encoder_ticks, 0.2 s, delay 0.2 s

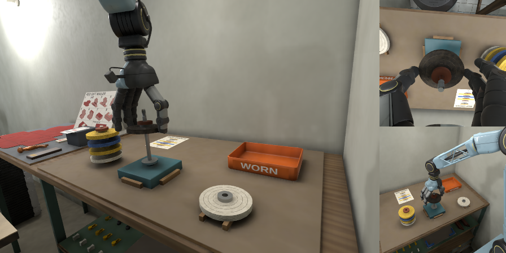R joints 15 20 32 111 -14 51 -66, 632 113 167, 1 0 -100, 1 100 0, 105, tips 0 -68 176, 30 82 178, 0 60 181, -30 81 179. Torso joints 479. Base. Camera 230 -311 278, 81 54 -22, 54 -84 -7
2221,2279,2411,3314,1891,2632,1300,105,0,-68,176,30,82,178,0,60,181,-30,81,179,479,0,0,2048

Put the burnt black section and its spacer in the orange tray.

2221,2294,2412,3287,1901,2681,1292,91,0,-64,177,30,82,178,0,50,181,-30,80,179,479,0,0,2048
